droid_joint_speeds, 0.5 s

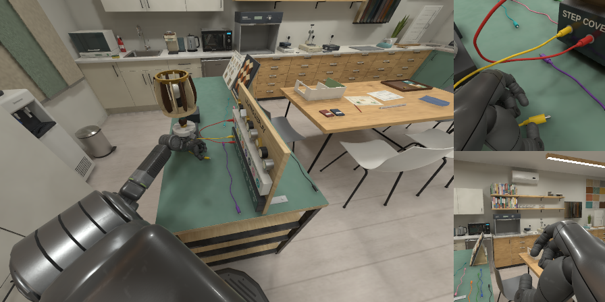R joints 23 46 37 117 98 -75 22, 384 -332 453, 38 79 -49, 78 1 62, 15, tips 17 25 107, 17 68 108, 6 43 75, -10 40 66, -22 39 60. L joints 1 42 16 89 57 -58 20, 463 471 29, 21 -45 -87, -90 -44 1, 15, tips 17 -26 106, 17 -68 108, 6 -43 74, -10 -40 66, -22 -39 60. Torso joints 372. Base. Head 35 44. Camera 59 47 609, 59 41 -69, 57 -82 0

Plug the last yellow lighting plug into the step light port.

[0.00, 0.00, 0.00, 0.00, 0.00, 0.00, 0.00, 0.84, 0.000, 0.000, 0.000, 0.000, 0.000, 0.000, 0.000, 0.000, 0.000, 0.000, 0.000, 0.000, 0.000, 0.000, 0.000, 0.07, -0.04, -0.08, -0.24, 0.18, 0.10, -0.36, 0.85, 0.000, 0.000, 0.000, 0.000, 0.000, 0.000, 0.000, 0.000, 0.000, 0.000, 0.000, 0.000, 0.000, 0.000, 0.000, 0.000, 0.000, 0.000, 0.000, 0.00, 0.00]
